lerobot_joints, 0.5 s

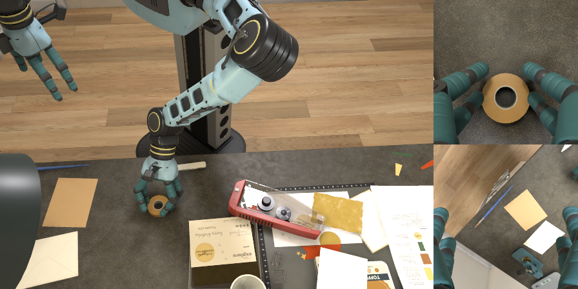R joints 126 -11 -114 58 -44 87 149, 464 92 312, 0 0 -100, 0 100 0, 112, tips 19 -66 131, 19 66 131, -19 66 131, -19 -66 131. L joints -61 122 17 125 -155 55 34, 447 356 27, 54 27 -80, 45 -89 0, 33, tips 19 24 131, 19 -25 131, -19 -32 132, -19 32 132. Torso joints 654. Camera 643 733 829, -44 -39 -81, -66 75 0
{"right_j1.pos": 126.1, "right_j2.pos": -10.7, "right_j3.pos": -114.1, "right_j4.pos": 57.5, "right_j5.pos": -43.9, "right_j6.pos": 87.1, "right_j7.pos": 149.0, "right_grip.pos": 100, "right_thumb_x.pos": 18.6, "right_thumb_y.pos": -65.8, "right_thumb_z.pos": 131.2, "right_index_x.pos": 18.6, "right_index_y.pos": 65.7, "right_index_z.pos": 131.2, "right_middle_x.pos": -18.6, "right_middle_y.pos": 65.7, "right_middle_z.pos": 131.2, "right_ring_x.pos": -18.6, "right_ring_y.pos": -65.7, "right_ring_z.pos": 131.2, "left_j1.pos": -60.8, "left_j2.pos": 121.8, "left_j3.pos": 16.9, "left_j4.pos": 124.9, "left_j5.pos": -154.6, "left_j6.pos": 54.6, "left_j7.pos": 33.7, "left_grip.pos": 29, "left_thumb_x.pos": 18.9, "left_thumb_y.pos": 24.2, "left_thumb_z.pos": 131.3, "left_index_x.pos": 18.6, "left_index_y.pos": -24.6, "left_index_z.pos": 131.2, "left_middle_x.pos": -18.6, "left_middle_y.pos": -32.0, "left_middle_z.pos": 132.3, "left_ring_x.pos": -18.6, "left_ring_y.pos": 32.3, "left_ring_z.pos": 132.5, "t1.pos": 653.5}

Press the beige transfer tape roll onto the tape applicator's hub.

{"right_j1.pos": 126.5, "right_j2.pos": -10.4, "right_j3.pos": -114.0, "right_j4.pos": 58.2, "right_j5.pos": -43.8, "right_j6.pos": 87.0, "right_j7.pos": 149.3, "right_grip.pos": 100, "right_thumb_x.pos": 18.6, "right_thumb_y.pos": -65.8, "right_thumb_z.pos": 131.2, "right_index_x.pos": 18.6, "right_index_y.pos": 65.7, "right_index_z.pos": 131.2, "right_middle_x.pos": -18.6, "right_middle_y.pos": 65.7, "right_middle_z.pos": 131.2, "right_ring_x.pos": -18.6, "right_ring_y.pos": -65.7, "right_ring_z.pos": 131.2, "left_j1.pos": -41.4, "left_j2.pos": 112.8, "left_j3.pos": 2.7, "left_j4.pos": 132.2, "left_j5.pos": -153.7, "left_j6.pos": 54.5, "left_j7.pos": 23.6, "left_grip.pos": 30, "left_thumb_x.pos": 18.8, "left_thumb_y.pos": 24.5, "left_thumb_z.pos": 131.3, "left_index_x.pos": 18.6, "left_index_y.pos": -25.0, "left_index_z.pos": 131.3, "left_middle_x.pos": -18.6, "left_middle_y.pos": -9.0, "left_middle_z.pos": 127.0, "left_ring_x.pos": -18.6, "left_ring_y.pos": 7.4, "left_ring_z.pos": 126.5, "t1.pos": 653.4}
